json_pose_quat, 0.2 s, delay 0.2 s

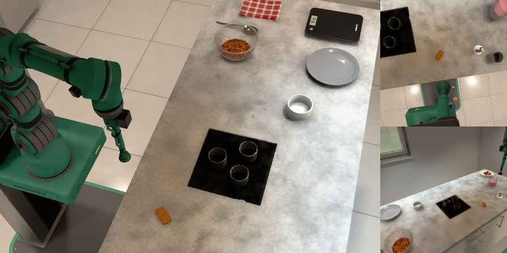R 470 -114 1252, 1 0 -100, 1 -100 0, 40. Camera 911 -698 2320, -23 55 -80, 95 32 -6
{"arm": {"position": [0.470, -0.114, 1.252], "rotation": [0.000, 1.000, 0.003, 0.003], "gripper": 0.040}}

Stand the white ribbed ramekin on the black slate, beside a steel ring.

{"arm": {"position": [0.519, -0.041, 1.224], "rotation": [-0.009, 0.999, 0.031, 0.033]}}
